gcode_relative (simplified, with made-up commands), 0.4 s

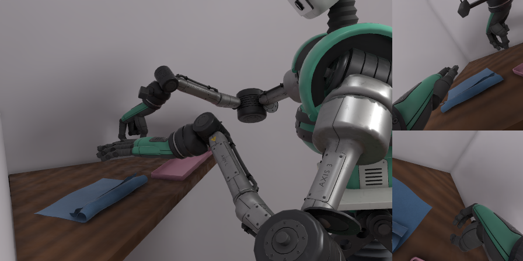R 580 -159 955, -1 -1 -100, 99 -16 -1, 20, tips 15 30 124, 24 64 125, 6 64 125, -10 40 66, -21 39 59. L 480 87 949, 45 -13 -88, -88 11 -47, 30, tips 57 -103 75, 27 -142 98, 5 -154 102, -17 -140 103, -40 -118 89. Base. Camera 178 890 1234, 20 -96 -21, -98 -20 -2

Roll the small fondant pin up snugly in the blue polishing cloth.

T1 G91 G1 X0.0 Y0.0 Z0.0 A0.0 B0.0 C0.0 S19.9
T2 G91 G1 X1.6 Y2.6 Z-72.1 A-0.4 B-0.2 C-2.3 S29.0
T2 M100 (middle) -0.2 -1.1 -2.3
T2 M100 (ring) 0.2 -1.2 -1.7
T2 M100 (little) -1.0 -1.9 -2.0
